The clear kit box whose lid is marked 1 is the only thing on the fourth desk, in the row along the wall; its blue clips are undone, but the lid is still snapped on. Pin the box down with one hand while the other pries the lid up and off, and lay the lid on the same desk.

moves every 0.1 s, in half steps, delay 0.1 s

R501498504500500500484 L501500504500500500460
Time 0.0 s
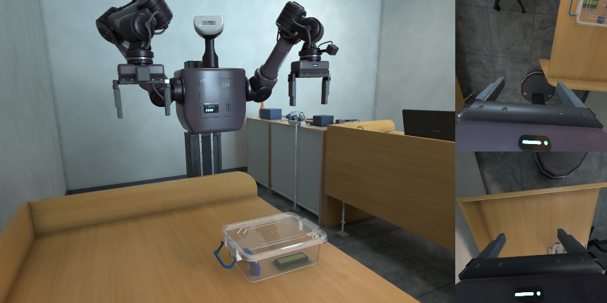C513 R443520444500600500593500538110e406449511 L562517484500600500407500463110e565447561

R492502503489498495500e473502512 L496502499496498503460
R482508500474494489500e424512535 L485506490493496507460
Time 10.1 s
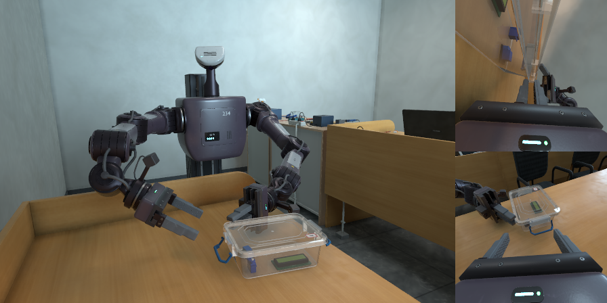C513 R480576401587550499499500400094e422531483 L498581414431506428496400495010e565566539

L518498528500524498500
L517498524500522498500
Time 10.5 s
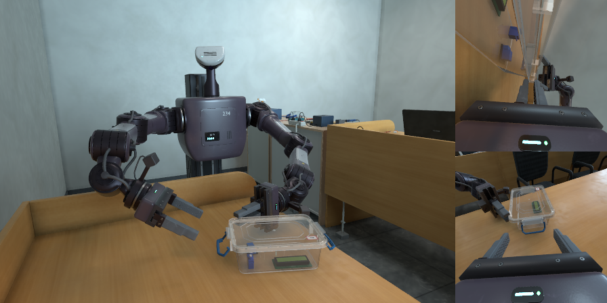C513 R480576401587550499499500400094e422531483 L502581419419507442495400496010e567561538

L508498513500508498500
L503498506500502500500
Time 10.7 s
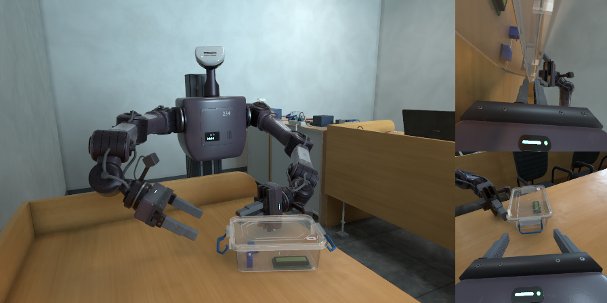C513 R480576401587550499499500400094e421531483 L502581420418506444495400496010e567560538

L501498504
hold
R503500508
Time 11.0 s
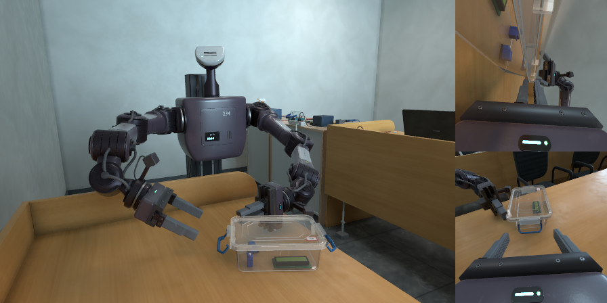C513 R480576401587550499499500400094e421531483 L502581420418506444495400496010e567560538

R511510509
R522522511
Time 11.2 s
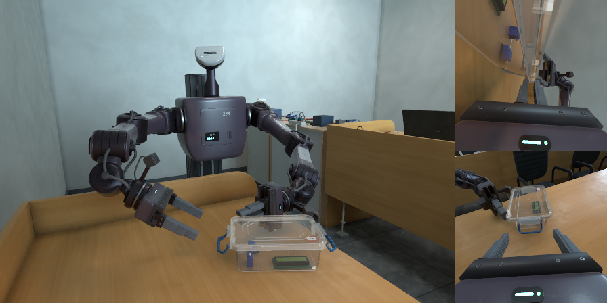C513 R481577401587550499499500400094e422532483 L502581420418506444495400496010e567560538

R534532512500502502500e502524500
R542536510e508526499
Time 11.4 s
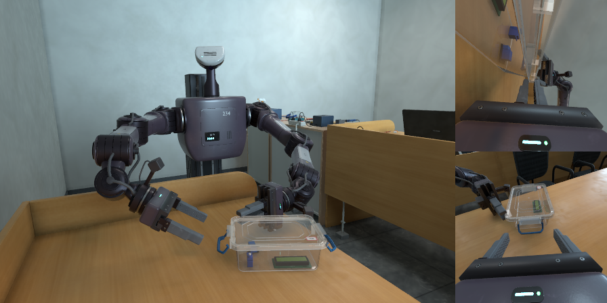C513 R486582402586550499498500400094e421534483 L502581420418506444495400496010e567561538

R542532509
R541522507
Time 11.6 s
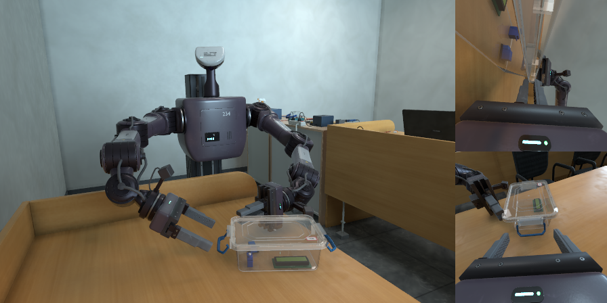C513 R489585402586550499498500400094e423536482 L502581420418507444495400496010e567561538

R533516506
R525512507
